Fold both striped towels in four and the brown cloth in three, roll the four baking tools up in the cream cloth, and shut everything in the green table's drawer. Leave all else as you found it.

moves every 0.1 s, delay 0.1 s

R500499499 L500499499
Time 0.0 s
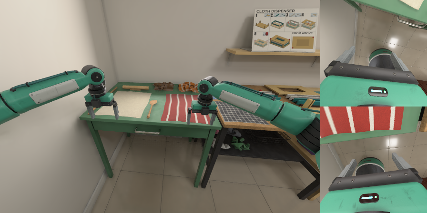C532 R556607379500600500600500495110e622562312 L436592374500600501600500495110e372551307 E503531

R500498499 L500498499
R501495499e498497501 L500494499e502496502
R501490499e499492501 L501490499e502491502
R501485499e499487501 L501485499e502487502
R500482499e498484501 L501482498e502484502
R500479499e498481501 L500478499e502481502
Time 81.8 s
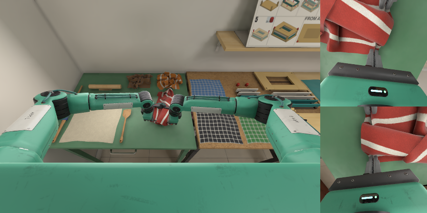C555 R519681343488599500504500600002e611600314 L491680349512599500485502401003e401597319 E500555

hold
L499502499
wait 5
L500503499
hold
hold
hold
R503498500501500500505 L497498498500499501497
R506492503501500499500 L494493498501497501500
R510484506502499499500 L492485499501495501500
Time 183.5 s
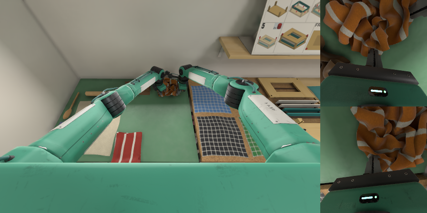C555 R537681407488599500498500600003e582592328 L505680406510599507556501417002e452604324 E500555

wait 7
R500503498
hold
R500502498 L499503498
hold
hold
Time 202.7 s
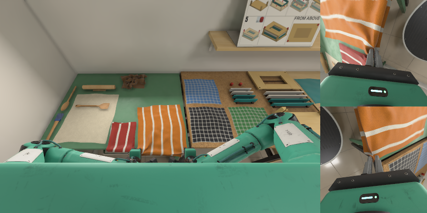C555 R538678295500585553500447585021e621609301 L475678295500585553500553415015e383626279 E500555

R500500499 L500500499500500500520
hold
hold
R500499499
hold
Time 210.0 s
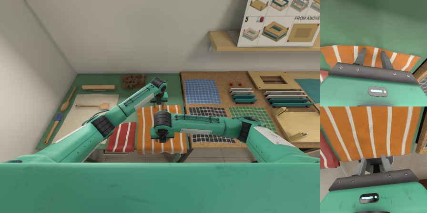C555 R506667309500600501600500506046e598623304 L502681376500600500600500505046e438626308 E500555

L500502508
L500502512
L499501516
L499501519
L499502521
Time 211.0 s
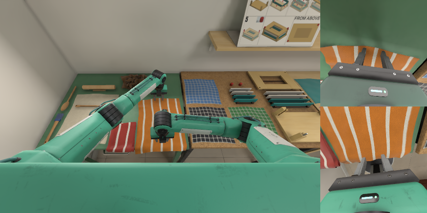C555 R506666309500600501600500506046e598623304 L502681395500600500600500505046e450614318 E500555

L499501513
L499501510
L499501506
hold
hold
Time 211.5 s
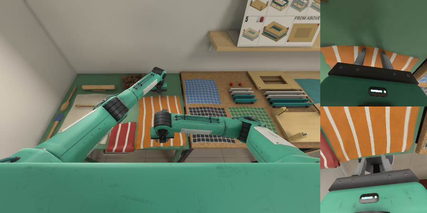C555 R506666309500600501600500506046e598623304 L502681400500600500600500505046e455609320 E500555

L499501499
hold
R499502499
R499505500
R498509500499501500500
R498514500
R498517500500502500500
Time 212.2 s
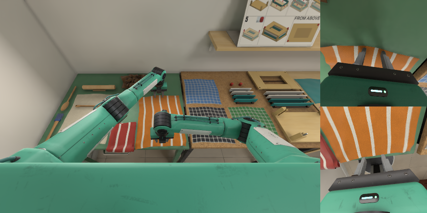C555 R505669309500600500600500505046e597624303 L502681400500600500600500505046e455609320 E500555

R497517500
R497515500500501500500
R498511500500501500500
R499507500
hold
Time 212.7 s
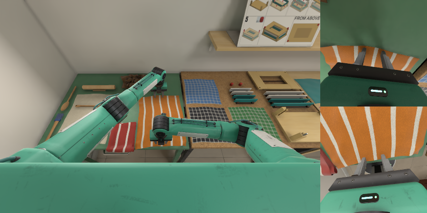C555 R504677310500600500600500503046e597626301 L502681400500600500600500505046e455609320 E500555

hold
hold
R500505500
R500509500
R500507500
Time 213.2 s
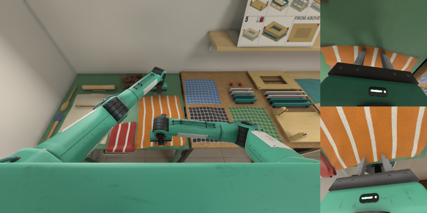C555 R504679310500600500600500502046e597627300 L502681400500600500600500505046e455609320 E500555

hold
R500500499
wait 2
R500500500
R500501500
R500502499
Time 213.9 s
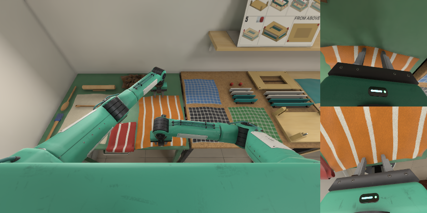C555 R504681310500600500600500503046e597627299 L502681400500600500600500505046e455609320 E500555

R499502499
R499502499
R500502500
R500502499
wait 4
R500502500500500500497 L499501499500500500497
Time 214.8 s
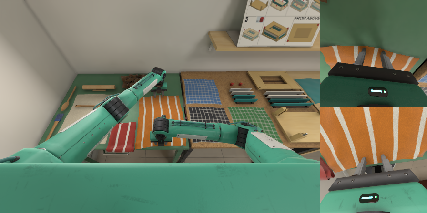C555 R504681310500600500600500503046e597627299 L502681400500600500600500505046e455609320 E500555

hold
R500502499500500500497 L499502499
L499502499500500500497
R500502499500500500497
L499502499500500500497
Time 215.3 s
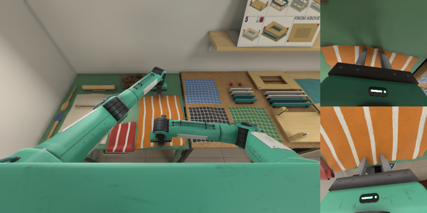C555 R504681310500600500600500503038e597627299 L502681400500600500600500505040e455609320 E500555

R500502499500500500497
L499501498500499500497
R500502499500500500497
L499502498500500500497
R500502499500500499497
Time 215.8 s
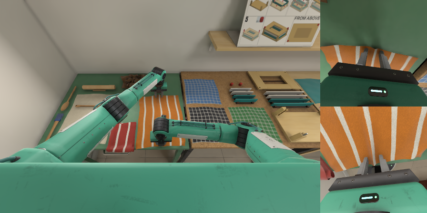C555 R504681310500600500600500503033e597627299 L502681400500600500600500505032e455609320 E500555

L499502498500500500497
R500502499500500500497
L499502499500500500497
R500502499500500500497
L499502498500500500497
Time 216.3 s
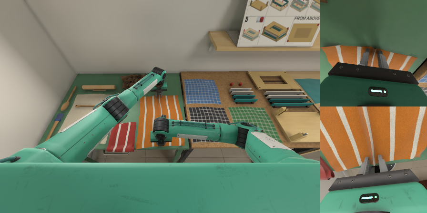C555 R504681310500600500600500503025e597627299 L502681400500600500600500505026e455609320 E500555

R500502500500500500497
L499502498500500500497
R500502499500500500497
L499502498499500500497
R500502499500500499497
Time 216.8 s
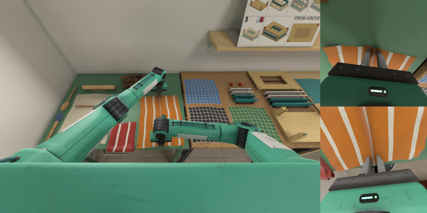C555 R504681310500600500600500503019e597627299 L502681400500600500600500505018e455609320 E500555

L499502498500499500497
R500503499500500500497
R500502499 L499502498500500500497
R500502499500500500497
L499502499500500500497
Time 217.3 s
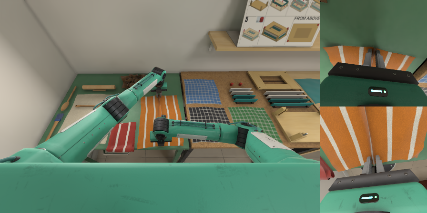C555 R504681310500600500600500503011e597627299 L502681400500600501600500505013e455609320 E500555

R500502499500500500497
L499502498500500500497
R500502500500500500497
L499502498499500500497
hold
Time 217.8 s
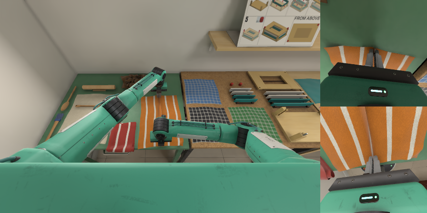C555 R504681310499600500600501503002e597627299 L502681400500600501600500505003e455609320 E500555

hold
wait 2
L499502498500500500507
hold
L499503498
hold
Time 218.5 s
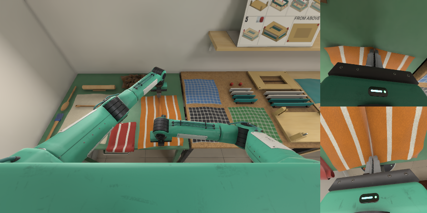C555 R504681310499600500600501503002e597627299 L502681400500600500600500505003e455609320 E500555

L499502498
R500503499
hold
R500502499
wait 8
R500499499500500499497 L499499498500499500505
R500495499 L499495498
R500489500 L499489499
R500484499500501500505 L500483499
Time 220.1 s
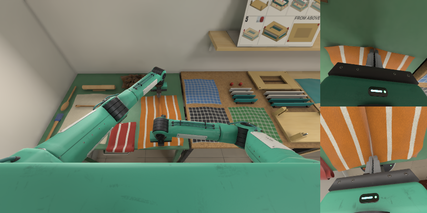C555 R504680309500600500600500503002e596627299 L501680399500600500600500505003e454609320 E500555

R500480499 L500479499
R499477499 L500477498
R499477499 L499476499
R499477499 L499476499
R500476500 L500476499
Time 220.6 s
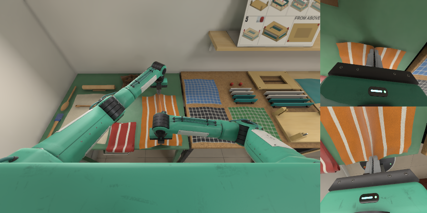C555 R504669309500600500600500502002e596625302 L501669400500600500600500505003e450608321 E500555

R500476499 L500477498
R500477499e498490511 L500476499
R499476499e498484516 L500476499
R499476497e499479519 L501476497499501500500
R499477496500501500500e500477520 L502477495
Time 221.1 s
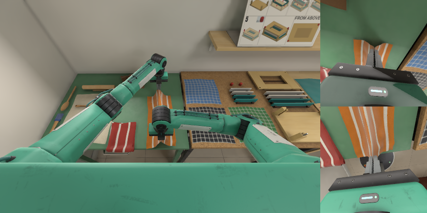C555 R504657309500600500600500502002e595618309 L502656399500600500600500505003e448606323 E500555

R500477495e500475520 L503477494500501500500
R501478493500501500500e500475518 L504478493500501500500
R501480493500501500500e500474517 L504480493500502500500
R500484494500501500500e500476515 L504484494
R500487496e500480512 L503487496
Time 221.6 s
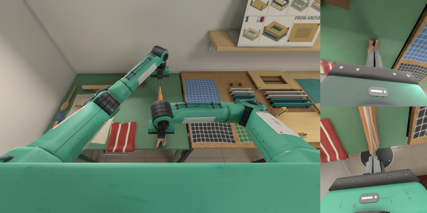C555 R505646307500600500600500501002e595607317 L504646397500600500600500503003e447605323 E500555

R500491496e500485508 L502490497
R500495497e501492504
L500498498
hold
hold
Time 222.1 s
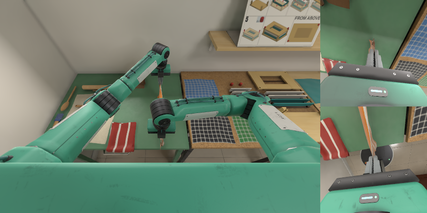C555 R505643306500600500600500500002e595601320 L505642396500600500600500503003e447604324 E500555

hold
hold
hold
hold
hold
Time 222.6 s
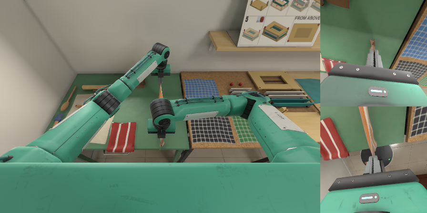C555 R505643306500600500600500500002e595601320 L505642396500600500600500503003e447604324 E500555

hold
hold
hold
hold
hold
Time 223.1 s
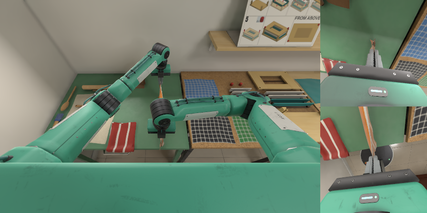C555 R505643306500600500600500500002e595601320 L505642396500600500600500503003e447604324 E500555

hold
hold
hold
hold
hold
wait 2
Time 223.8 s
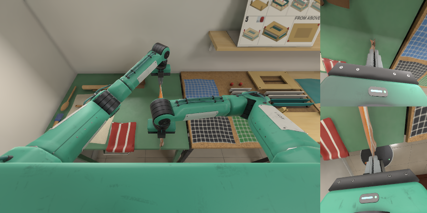C555 R505643306500600500600500500002e595601320 L505642396500600500600500503003e447604324 E500555

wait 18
R503499498 L503498497
R508499496 L508498496500501499500
R513499493 L514499494
R517499492 L518499492500501500500
R522499491 L522498491
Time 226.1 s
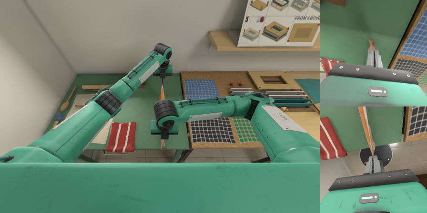C555 R509643304500600500600500500002e598601319 L509642394501600500600499502003e449604324 E500555

R526500491 L525498491501501500500
R527500493 L527499493
R526501495 L526501494500501500500
R519508497499501499500 L520507497500501499500
R511515498499501497500 L511515498500501497500
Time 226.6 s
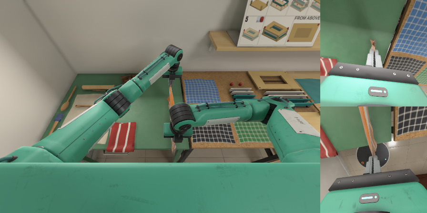C555 R523644301500600500600500500002e614600312 L523644391500600500600500500003e459602323 E500555

R496518499500500495500 L495518499500500494500e491509497
R483516499501500493500 L483516499500500493500
R477515499501500491500e464507516 L477515499500500491500
R478516499500500491500e462500518 L478516498500500490500
R480517499500500491500e462493520 L480517498500500490500
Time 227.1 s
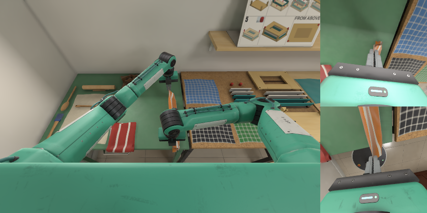C555 R518653301512599500599488499002e604604315 L518652391512599500599488500003e453609320 E500555

R481517499500500491500e460490519 L482517499500500491500
R481517499500500490500e459489518 L482517499500500490500
R481517499500500490500e458490515 L480517499501500490500
R480517499500500490500e456490513 L479517498500500490500
R480516499500500490500e455489511 L480516498500500490500
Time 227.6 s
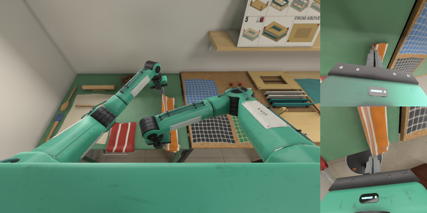C555 R507664301532595500595468499002e577598326 L506663391531595500595469499003e438620313 E500555

R480516499500500490500e455491507 L481516499500500489500
R480516499500500490500e456496502 L480517499500499489500
R480515499500500490500e457497499 L481515499500499490500
R481515499500500490500e456496498 L480515498501500490500
R483513499500500491500e461499495 L483513498501500490500
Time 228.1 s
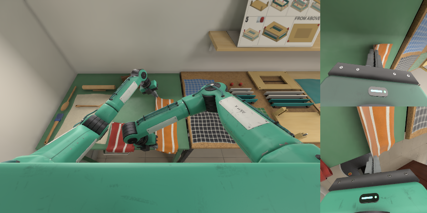C555 R497672301548588499588452499002e558596327 L497671391547588500588453500003e431626307 E500555

R485511499500500493500e470504493 L485511499500500492500
R489508499500499495500 L490508499500500494500
R493505499500499496500 L493505499500500496500
R497502499 L496502499
hold
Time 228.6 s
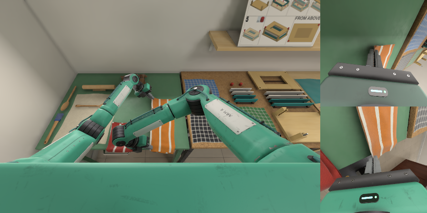C555 R491676301557582500582443500002e543597324 L491676391558582500582442500003e426629303 E500555

hold
hold
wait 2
L502498499
hold
hold
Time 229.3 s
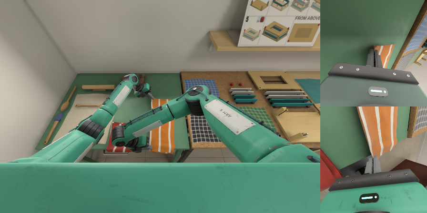C555 R491676301557582500582443500002e543597324 L491676391557582500582443500003e426629303 E500555

hold
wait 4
R501499499501500500538 L501499499500500500537
hold
hold
hold
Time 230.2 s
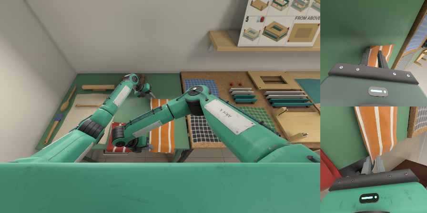C555 R491676301557582500582443500027e543597324 L491676391557582500582443500036e426629303 E500555

hold
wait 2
R496499499 L497498499
R490499499 L491498499
R486496499499499501500 L484496498501501500500
R485492499499497503500 L479492497502502501500
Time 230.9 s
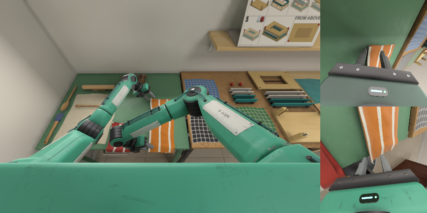C555 R487676301557582500582443500040e540597323 L487675391557582500582443499040e424629302 E500555

R488483499499494506500 L477483494505504503500
R494473499498490509500 L479473490508506505500
R499471500498488511500 L481470486509508506500
R501476500499487511500 L483474483509509507500
R505483499500486509500e515482510 L483479482509510506500
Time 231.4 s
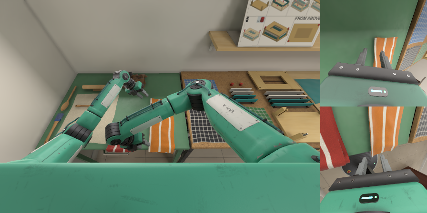C555 R484665301545589506588455515040e543592327 L477664386551586505585450485040e414629299 E500555

R510487499501484507500 L482481479510510505500
R517490500502484506500 L481482476510510505500
R523492499502484506500 L482484473510510505500
R527492500502484507500 L483484471509511505500
R529492500502484507500 L484486470509511505500
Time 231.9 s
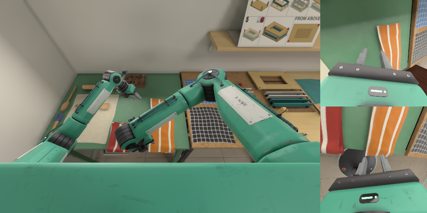C555 R491660301529594519585466540040e553583331 L467656374544589513585464461040e399629290 E500555

R522494499502488504500 L489490477507508504500
R510497499 L495495489
R502500499500499500500
hold
hold
